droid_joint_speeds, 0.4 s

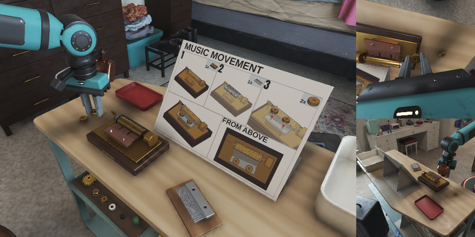R joints 4 1 109 0 70 -37, 645 -42 865, 0 0 -100, -55 84 0, 23. Camera 443 -643 1304, 52 59 -62, 75 -66 1

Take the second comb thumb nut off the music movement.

[-0.17, 0.04, 0.18, -0.01, -0.22, 0.64, 1.00]
